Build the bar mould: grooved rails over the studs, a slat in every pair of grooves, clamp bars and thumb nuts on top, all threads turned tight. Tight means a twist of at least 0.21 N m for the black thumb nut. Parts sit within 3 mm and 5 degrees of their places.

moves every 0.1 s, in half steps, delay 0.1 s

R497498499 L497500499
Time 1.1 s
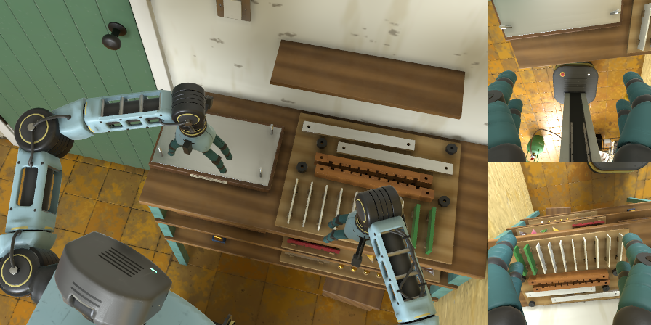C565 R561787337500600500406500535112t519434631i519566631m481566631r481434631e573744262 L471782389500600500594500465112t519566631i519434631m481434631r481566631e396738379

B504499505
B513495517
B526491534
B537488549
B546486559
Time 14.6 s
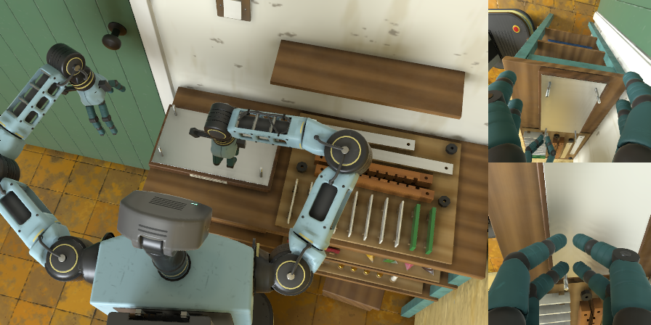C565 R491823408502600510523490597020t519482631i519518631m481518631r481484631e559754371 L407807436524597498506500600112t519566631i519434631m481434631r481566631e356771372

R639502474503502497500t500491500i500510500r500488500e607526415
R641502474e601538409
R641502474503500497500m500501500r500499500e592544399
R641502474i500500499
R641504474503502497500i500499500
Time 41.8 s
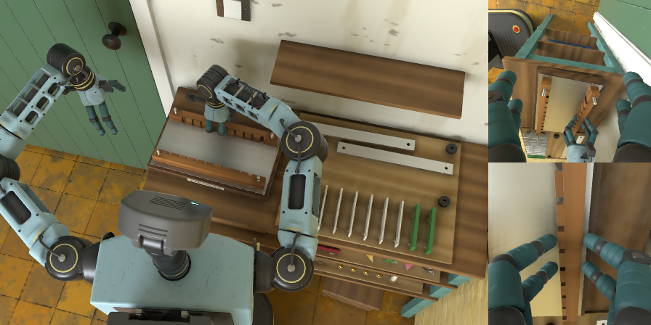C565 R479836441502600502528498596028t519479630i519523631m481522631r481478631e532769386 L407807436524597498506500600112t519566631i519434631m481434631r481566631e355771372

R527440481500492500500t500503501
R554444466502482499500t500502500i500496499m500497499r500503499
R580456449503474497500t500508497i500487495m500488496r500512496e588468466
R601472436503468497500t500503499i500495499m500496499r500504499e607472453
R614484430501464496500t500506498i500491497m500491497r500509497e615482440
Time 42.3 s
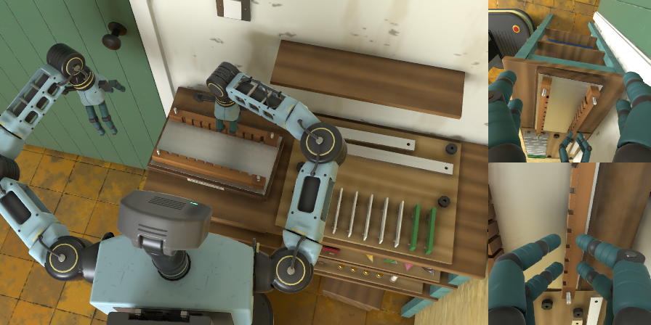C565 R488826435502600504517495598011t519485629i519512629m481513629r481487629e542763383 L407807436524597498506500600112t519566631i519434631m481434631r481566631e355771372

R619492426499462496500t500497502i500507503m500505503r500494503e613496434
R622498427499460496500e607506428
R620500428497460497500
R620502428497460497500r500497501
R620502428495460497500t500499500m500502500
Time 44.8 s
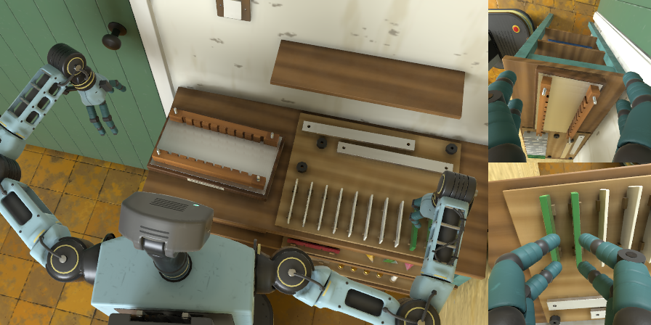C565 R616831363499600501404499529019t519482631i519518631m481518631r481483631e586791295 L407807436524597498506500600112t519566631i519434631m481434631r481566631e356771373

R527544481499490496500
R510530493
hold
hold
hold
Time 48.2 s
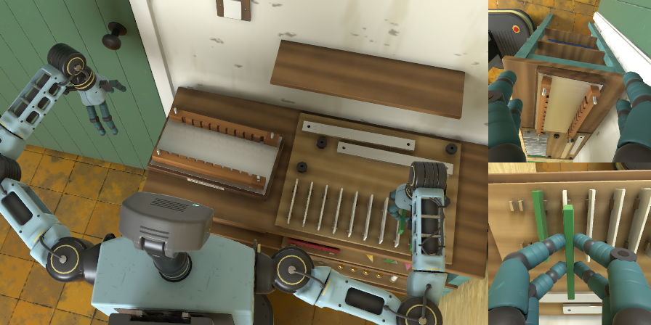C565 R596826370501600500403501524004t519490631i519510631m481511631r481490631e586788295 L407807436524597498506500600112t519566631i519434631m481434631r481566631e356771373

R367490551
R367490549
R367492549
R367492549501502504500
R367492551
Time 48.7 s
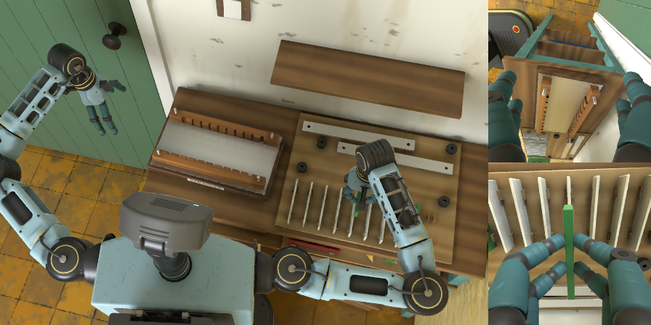C565 R566824382501600499403502525004t519490631i519510631m481511631r481490631e591783312 L407807436524597498506500600112t519566631i519434631m481434631r481566631e356771373

R367492551
R367492551e490468621
R367492549e478460627
R367492549501502502500e469462627
R369492548e454464630
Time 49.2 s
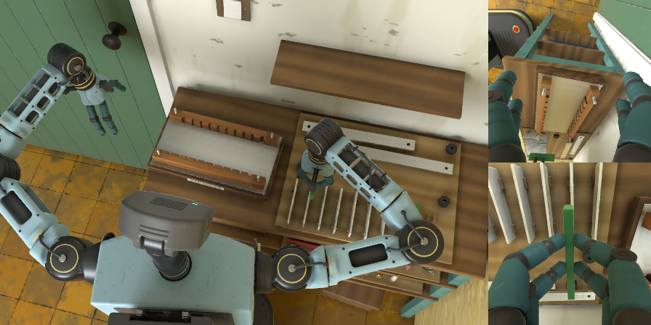C565 R540822393501600499403501525004t519490631i519510631m481511631r481490631e590778332 L407807436524597498506500600112t519566631i519434631m481434631r481566631e356771372

R367492551e442468628
R367492551e430470623
R367492551e420474616
R367492549e412476606
R367494549503502503500e401480599
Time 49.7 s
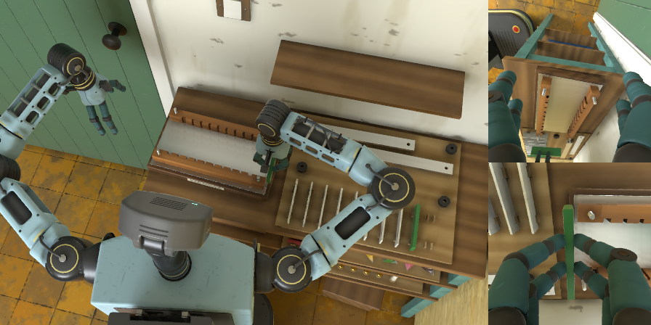C565 R510820405501600499404502526004t519490631i519510631m481511631r481490631e573770364 L407807436524597498506500600112t519566631i519434631m481434631r481566631e356771372

R367494549e396482588
R369494548
R369494548
R369496548
R367496551501502502500
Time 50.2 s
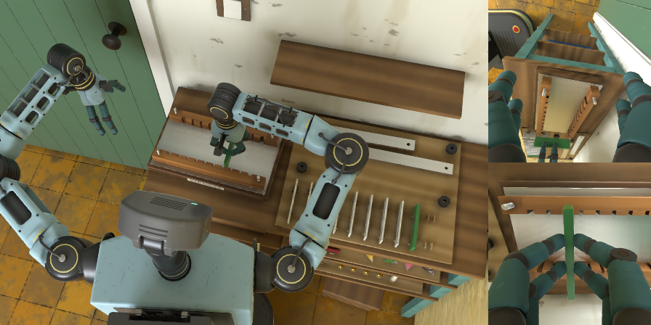C565 R484819415501600499404501527004t519490631i519510631m481511631r481490631e554767379 L407807436524597498506500600112t519566631i519434631m481434631r481566631e356771372

R367498551e363498538
R369504550503502503500
R374510547
R389524540
R410536533
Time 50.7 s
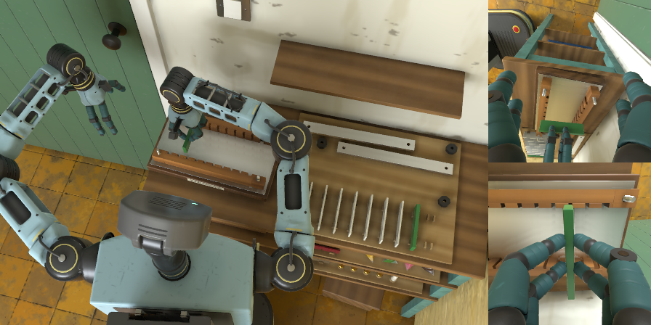C565 R456820426501600499404501528004t519490631i519510631m481511631r481490631e525767387 L407807436524597498506500600112t519566631i519434631m481434631r481566631e355771372

R442544521
R468544512
R489530504
R498516501
hold
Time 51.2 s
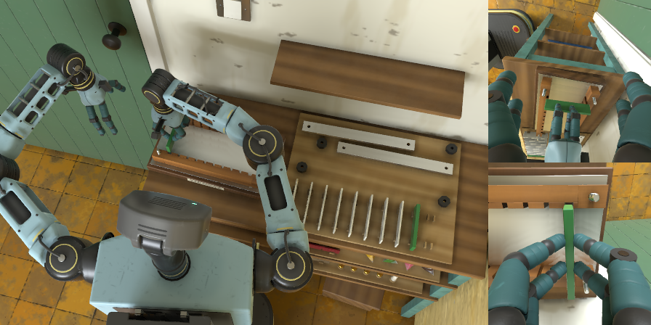C565 R446828430500600500404500528004t519490631i519510631m481511631r481490631e509773387 L407807436524597498506500600112t519566631i519434631m481434631r481566631e356771372

hold
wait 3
R503498497
R505498496
hold
hold
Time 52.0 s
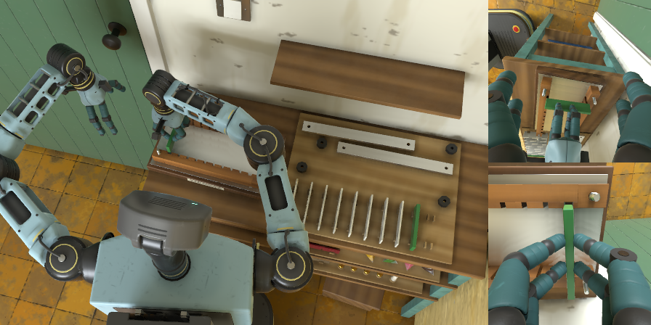C565 R446828430500600500404500528004t519490631i519510631m481511631r481490631e510773387 L407807436524597498506500600112t519566631i519434631m481434631r481566631e356771372

hold
R503500497500502500500
R503504495501504502500
R502508493501504504500
R502510493
R503510495501502502500
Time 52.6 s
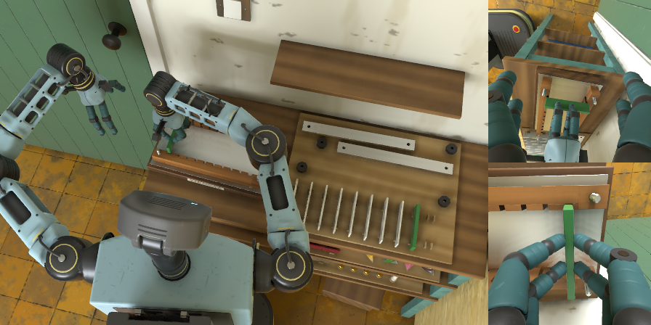C565 R446829430499600500405499530004t519490631i519510631m481511631r481490631e511774387 L407807436524597498506500600112t519566631i519434631m481434631r481566631e356771372

R501510497
R501510497
hold
hold
hold
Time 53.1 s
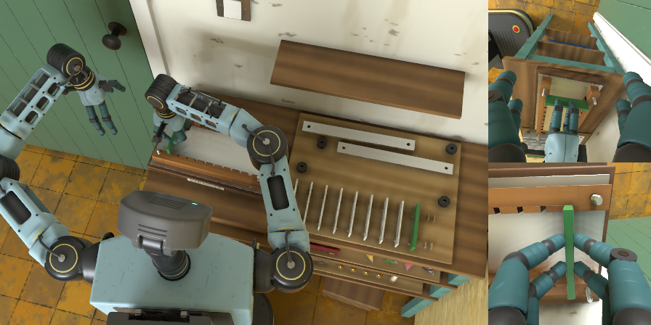C565 R446831429498600500405498531004t519490631i519510631m481511631r481490631e512775387 L407807436524597498506500600112t519566631i519434631m481434631r481566631e356771372

hold
R502512499e494502500
R502524499e496506499
R501532497
R503532497t500509496i500485493m500486494r500514494
R503524497t500503499i500495498m500495498r500505498
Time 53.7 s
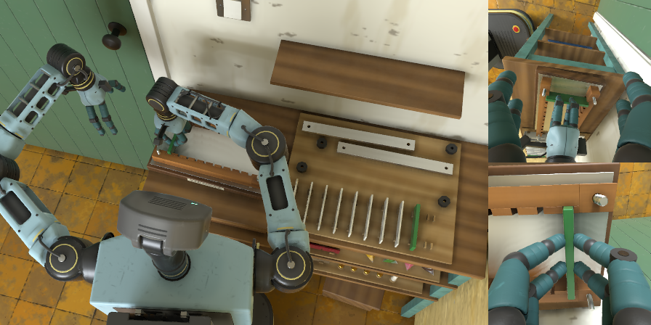C565 R446836429499600500405498530005t519489631i519510631m481511631r481490631e511776387 L407807436524597498506500600112t519566631i519434631m481434631r481566631e356771372

Rt500499500i500501500m500501500r500499500
Rt500497500i500503500m500503500r500497500
R501498497t500495500i500504500m500505500r500495500
R501484497
R505466496t500499500m500500499r500498500
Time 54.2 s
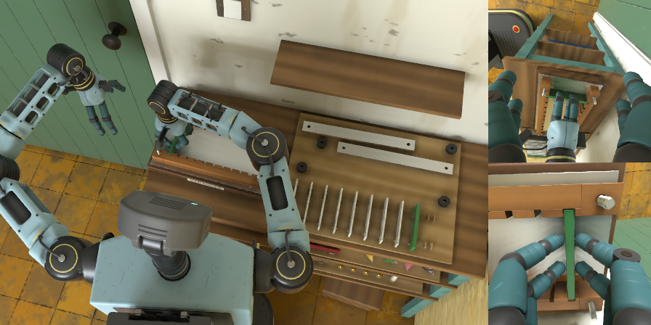C565 R446838429498600500405498531013t519485631i519514631m481515631r481486631e512777387 L407807436524597498506500600112t519566631i519434631m481434631r481566631e356771372

R516446491m500499500
R532438481
R562442465498498501500
R592456452e606470497
R613470441497496499500e625476489
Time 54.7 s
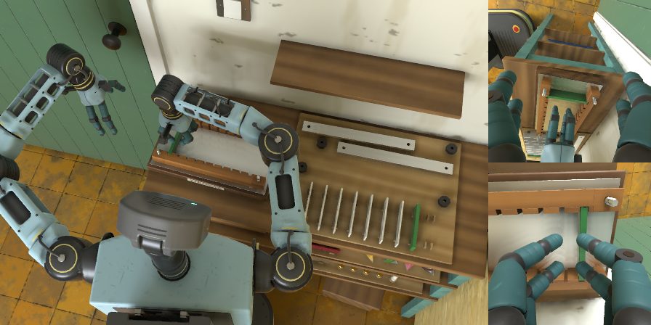C565 R455826425498600501405498530014t519485631i519515632m481515631r481485631e524771388 L407807436524597498506500600112t519566631i519434631m481434631r481566631e356771372

R623484433496496499500e633480476
R625492431
R627496430493498498500
R627500432495498497500
R627502432495496497500
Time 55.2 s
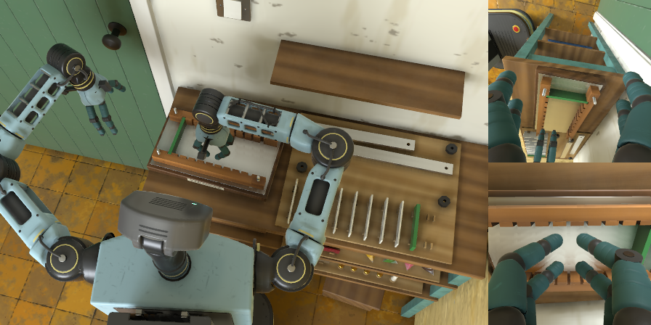C565 R478824412498600500404498528014t519485631i519515632m481515631r481485631e547768382 L407807436524597498506500600112t519566631i519434631m481434631r481566631e356771372

R627504430495496497500
R625506431493496498500e608512417
R624510429e598514408
R622514429495496497500e595518396
R621520426
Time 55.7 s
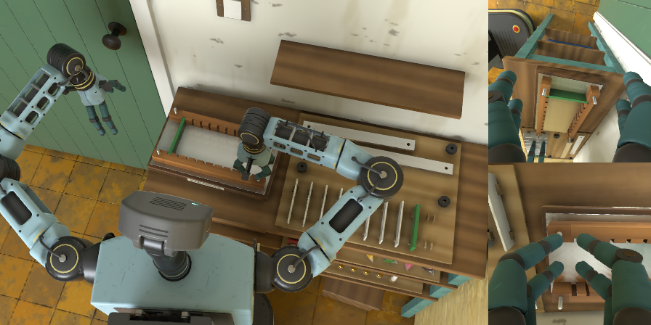C565 R505825398498600498403499526014t519485631i519515632m481515631r481485631e572771366 L407807436524597498506500600112t519566631i519434631m481434631r481566631e356771372

R615528425499496496500
R599540430501496496500
R580550441503498497500
R552554460503498497500
R528548476
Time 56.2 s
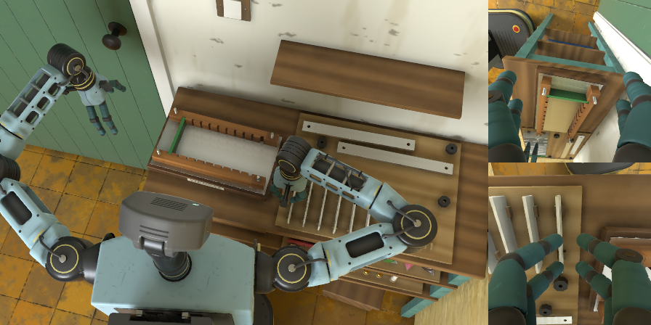C565 R527833384499600499403499523014t519485631i519515632m481515631r481485631e588778340 L407807436524597498506500600112t519566631i519434631m481434631r481566631e356771372

R511532488
hold
hold
hold
hold
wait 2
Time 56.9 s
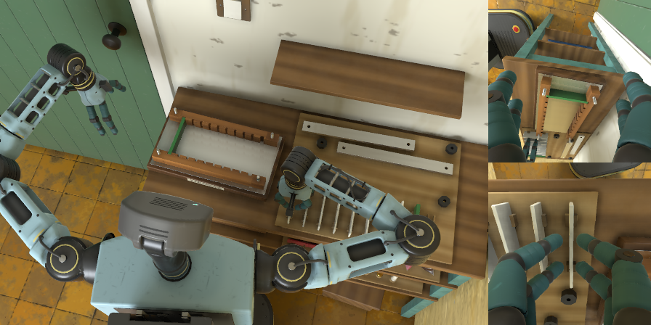C565 R529838382500600499403500523014t519485631i519515632m481515631r481485631e589780335 L407807436524597498506500600112t519566631i519434631m481434631r481566631e356771372

R498498501
hold
hold
R499500498
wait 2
R499508496502500499500
R499518496
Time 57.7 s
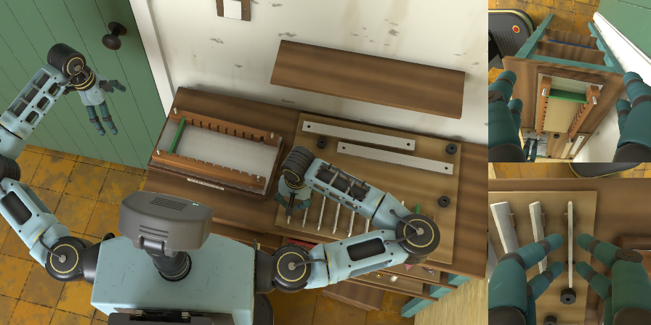C565 R529838382500600499403500523014t519485631i519515632m481515631r481485631e589780335 L407807436524597498506500600112t519566631i519434631m481434631r481566631e356771372

R497524497
R497524497t500504500i500494499m500495500r500506499
R499518496
R499510498t500504500i500494500r500505500
Rt500504500i500495500m500495500r500504500
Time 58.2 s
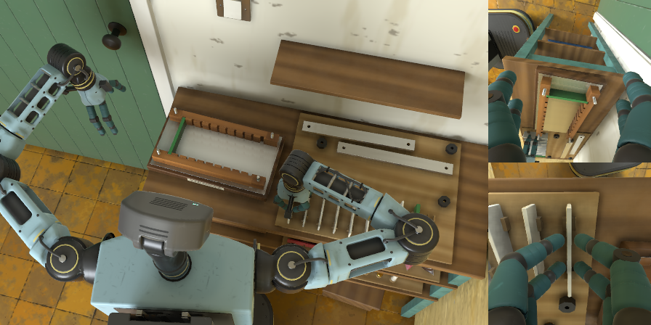C565 R529843382500600500403500523008t519488631i519512631m481512631r481489631e589781336 L407807436524597498506500600112t519566631i519434631m481434631r481566631e356771372

Rt500504500i500495500m500495500r500504500
R499500498t500500501i500500499m500498500r500499500
R499498498t500502499i500495498m500496498r500505498
R501484497t500506497i500490495m500491495r500510495
R499466498t500508496i500487494m500488494r500514494
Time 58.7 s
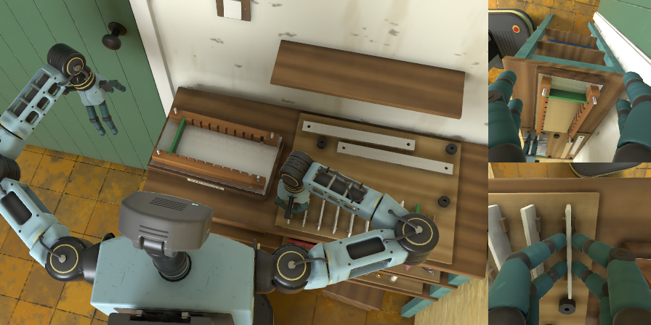C565 R529843382500600500403500523002t519490631i519509631m481509631r481491631e589781336 L407807436524597498506500600112t519566631i519434631m481434631r481566631e356771372

R494444502
R483430507502502499500
R461422523
R434422538502502499500e465456589
R410432552502502499500
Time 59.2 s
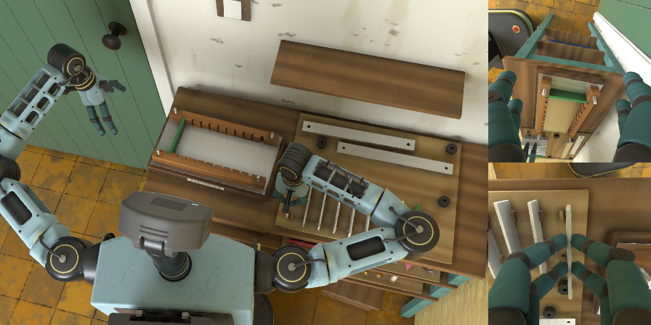C565 R525830384501600501403500523000t519491630i519508631m481508631r481492631e587777343 L407807435524597498506500600112t519566631i519434631m481434631r481566631e356771372

R396444561
R389456565502504499500
R385466566
R383476567e401468599
R381484568501502502500
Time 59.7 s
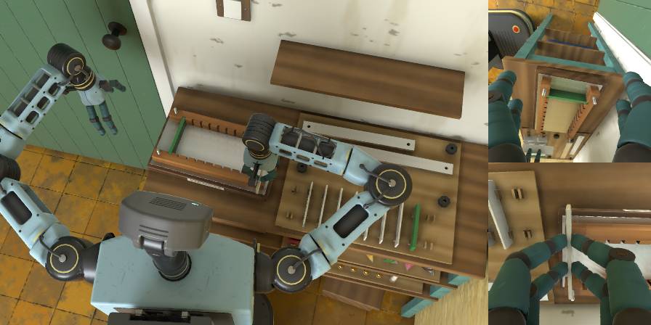C565 R505820397502600501403502525000t519491630i519508631m481508631r481492631e573769364 L407807436524597498506500600112t519566631i519434631m481434631r481566631e356771372

R382490569
R380496570501502504500
R382500571501502504500
R382502571e377500548
R383508569501502504500
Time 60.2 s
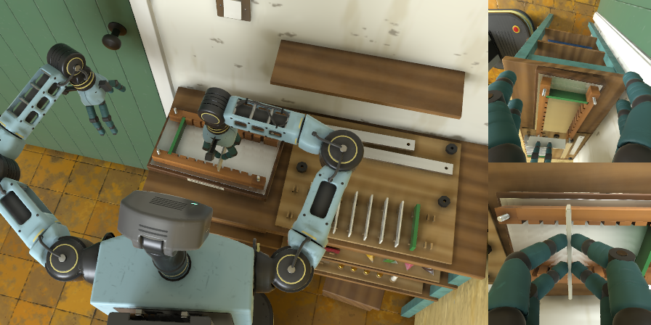C565 R479818412502600500404502527000t519491630i519508631m481508631r481492631e549766381 L407807436524597498506500600112t519566631i519434631m481434631r481566631e356771372

R387516566
R401530559503502503500
R421540548503502503500
R449546531
R474544517
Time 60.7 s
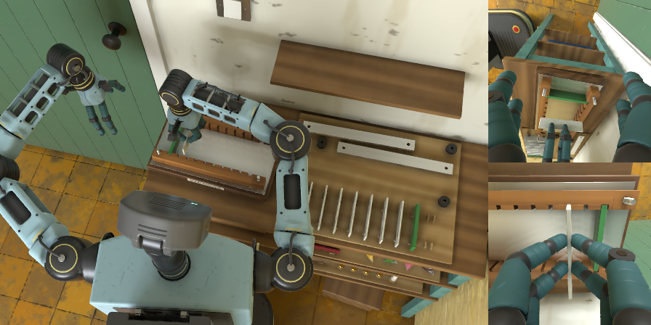C565 R456822426501600499404501528000t519491630i519508631m481508631r481492631e522769387 L407807436524597498506500600112t519566631i519434631m481434631r481566631e355771372

R491530505
R498516501
hold
hold
hold
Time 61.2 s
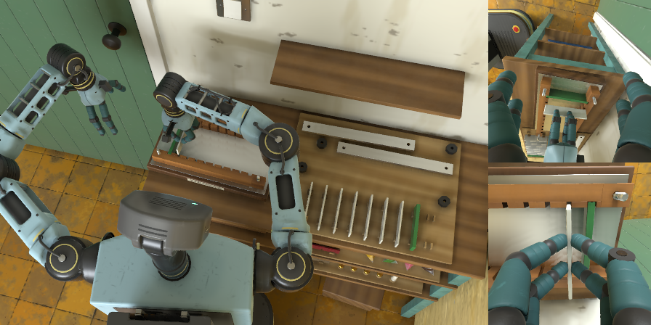C565 R453828428500600500404500529000t519491630i519508631m481508631r481492631e518772388 L407807436524597498506500600112t519566631i519434631m481434631r481566631e356771372

hold
hold
R503498497
R505498496
hold
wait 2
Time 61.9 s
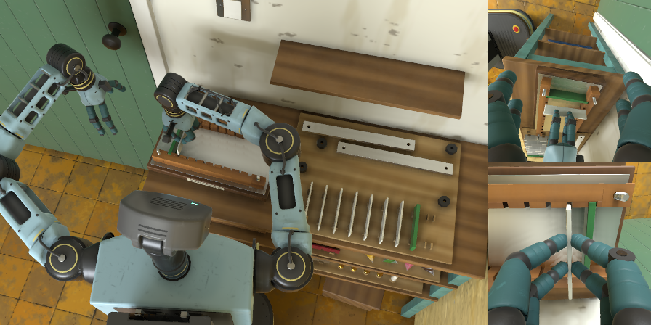C565 R453828428500600500404500528000t519491630i519508631m481508631r481492631e519772388 L407807436524597498506500600112t519566631i519434631m481434631r481566631e355771372

hold
R501504497499502498500
R499508496501502497500
R499510496
R501510496
R503510497
R503510497
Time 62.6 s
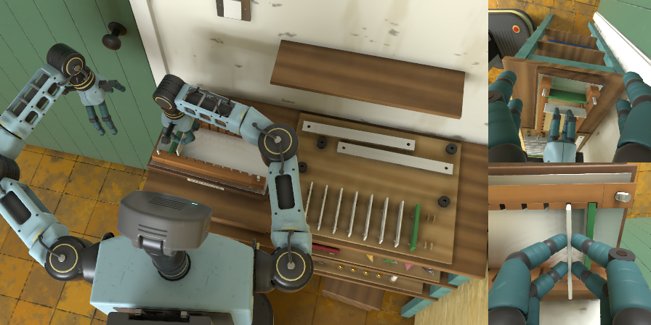C565 R453830428501600500404501529000t519491630i519508631m481508631r481492631e518773388 L407807436524597498506500600112t519566631i519434631m481434631r481566631e355771372

R501508497
R501504497
hold
hold
R503510497e494502502
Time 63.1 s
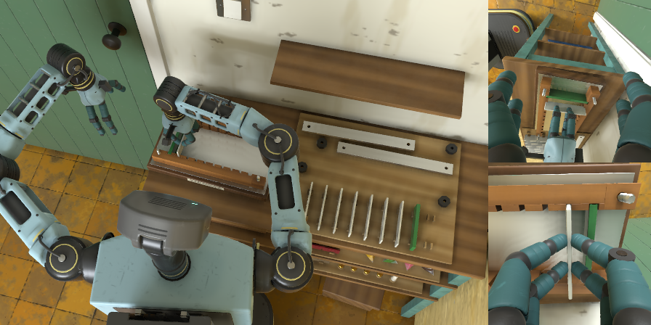C565 R453832428501600500404501529000t519491630i519508631m481508631r481492631e518774388 L407807436524597498506500600112t519566631i519434631m481434631r481566631e356771372

R503522497e496506501
R501532497e492512502
R501534497500500500500t500505498i500491497m500491496r500509496e492516502
R501524497t500502499i500497499m500497499r500503499
R504512499t500499500i500501500m500501500r500499500
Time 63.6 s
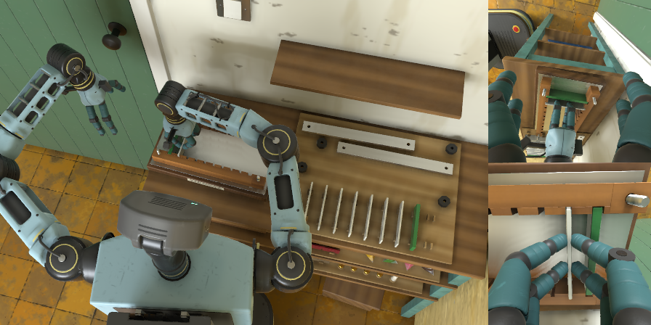C565 R453838428501600500404501529001t519491631i519508631m481508631r481491631e518776388 L407807436524597498506500600112t519566631i519434631m481434631r481566631e356771372

Rt500497500i500503500m500503500r500497500
R504498499t500496500i500504500m500504500r500496500
R501486497
R503468497i500504500m500503500r500497500
R510450493t500498500m500503500r500498500
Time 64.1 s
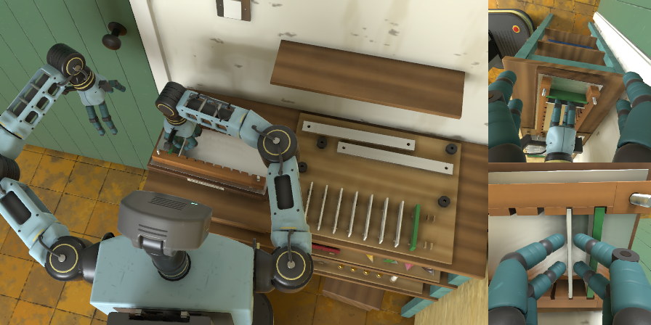C565 R453837428501600500404501529009t519487631i519512631m481512631r481487631e518776388 L407807436524597498506500600112t519566631i519434631m481434631r481566631e356771372

R524440484r500498500
R551444469498498501500
R578454456e589470490
R602470444
R613480439498498501500
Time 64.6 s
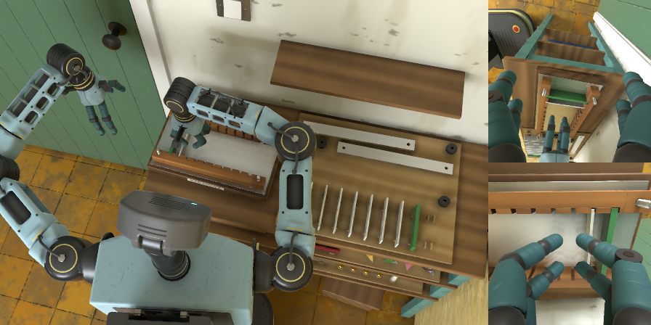C565 R462826423501600501404500529013t519485631i519515631m481515631r481485631e527770387 L407807436524597498506500600112t519566631i519434631m481434631r481566631e356771372

R618490435496498499500
R618496435496498499500
R617500433496498499500e613502447
R617502433496498499500e608504438
R619504432496498499500e608506425
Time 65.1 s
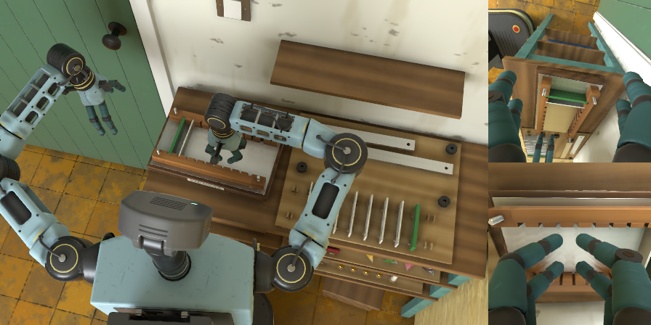C565 R489824408500600500404500527013t519485631i519515631m481515631r481485631e559769376 L407807436524597498506500600112t519566631i519434631m481434631r481566631e355771372

R620506434496496499500e603514416
R620508434e595518409
R618508435e586522401
R617510433496498499500e578526391
R615514434
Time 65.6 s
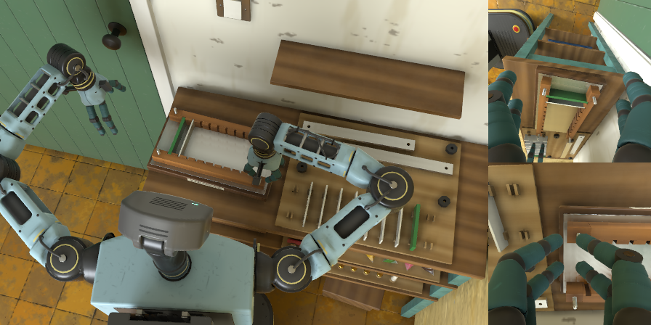C565 R512826396499600499403500525013t519485631i519515631m481515631r481485631e577771360 L407807436524597498506500600112t519566631i519434631m481434631r481566631e356771372

R613520434497496499500
R610528436
R595538442501498497500
R575546453
R548548468501498497500
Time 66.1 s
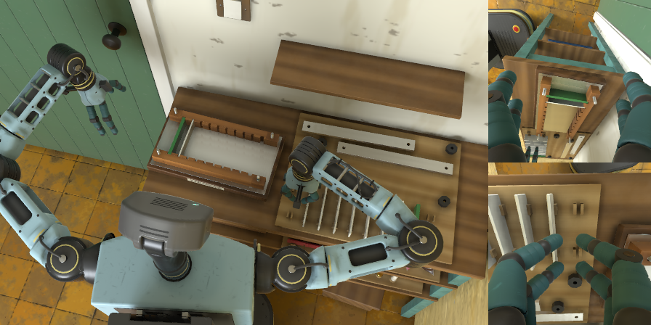C565 R536832382499600500403499523013t519485631i519515631m481515631r481485631e591780328 L407807436524597498506500600112t519566631i519434631m481434631r481566631e356771372

R526544481
R510528491
R503514497501500497500
hold
hold
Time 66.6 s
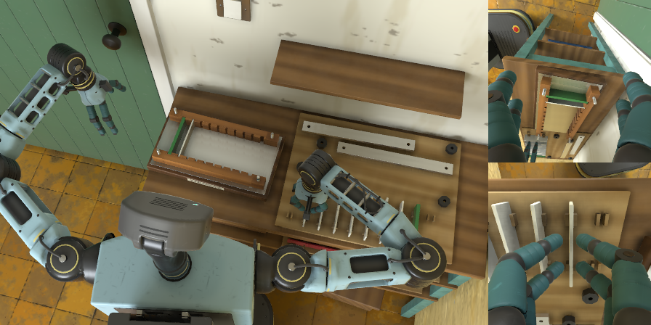C565 R540838380500600500403500523013t519485631i519515631m481515631r481485631e591782323 L407807436524597498506500600112t519566631i519434631m481434631r481566631e356771372

hold
hold
hold
R497500499
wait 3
R497508499
R497516497
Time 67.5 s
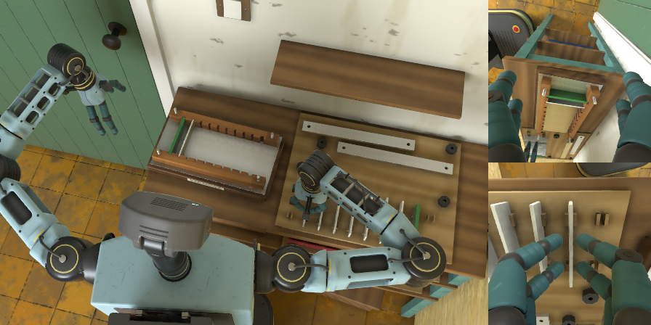C565 R539839380500600500403500523013t519485631i519515631m481515631r481485631e591782323 L407807436524597498506500600112t519566631i519434631m481434631r481566631e356771372

R497524497
R497524497t500504500i500495500m500495500r500505500
R497518497
Rt500504500i500495500m500495500r500505500
Rt500504500i500495500m500495500r500505500
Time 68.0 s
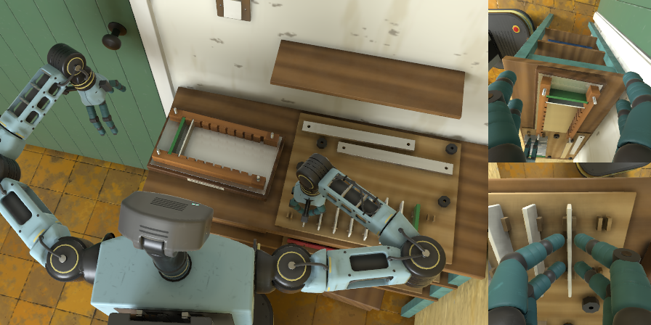C565 R539843380500600500403500523008t519488631i519512631m481512631r481488631e591783324 L407807436524597498506500600112t519566631i519434631m481434631r481566631e356771372

R499500498t500504500i500495500m500495500r500505500
Rt500502500i500499500m500497500r500501500
R500498500t500502499i500495498m500495498r500505498
R500484500t500505497i500490495m500490495r500510495
R500466500t500508496i500486493m500487493r500514493
R494444502
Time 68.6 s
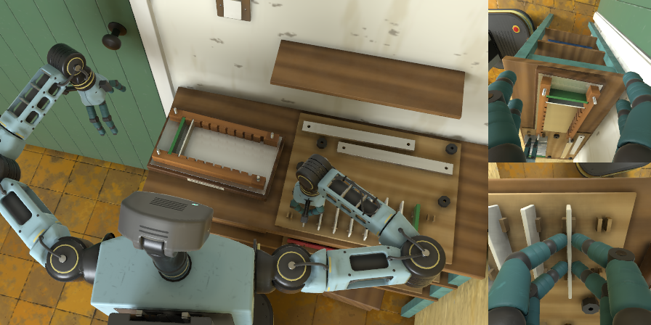C565 R539843380500600500403500523001t519491631i519508631m481508631r481491631e591783324 L407807436524597498506500600112t519566631i519434631m481434631r481566631e356771372

R483430507t500507497i500488494
R455426523500502500500r500512494
R427430540e479462605
R403440556500502500500e465452633
R390452564500502500500e448448640
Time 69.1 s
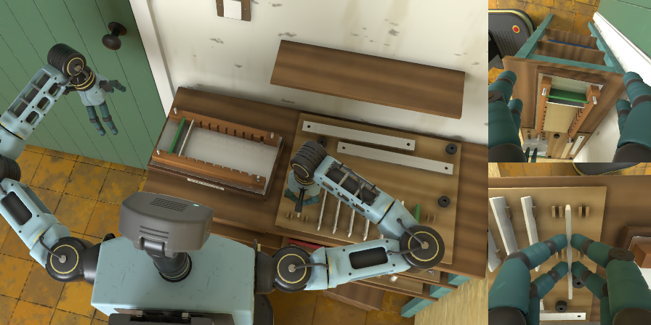C565 R533829383500600500403500523000t519491630i519508631m481508631r481492631e590779333 L407807435524597498506500600112t519566631i519434631m481434631r481566631e356771372

R383462567502502499500
R378470566503502501500
R378476566503504501500
R377482569
R377486569e392474596
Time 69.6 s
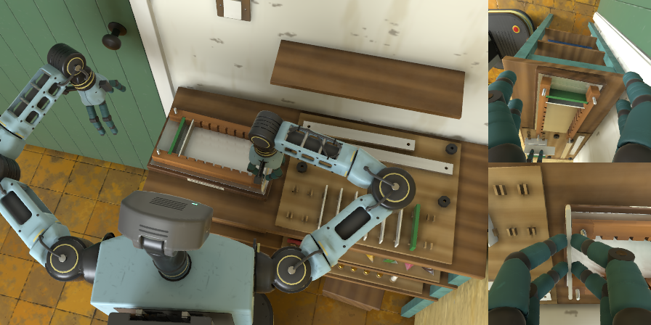C565 R506820399502600500403501526000t519491630i519508631m481508631r481492631e571768367 L407807436524597498506500600112t519566631i519434631m481434631r481566631e356771372

R377490569
R377494569503502503500
R377500569
R377506569501504504500
R381512568e371508543
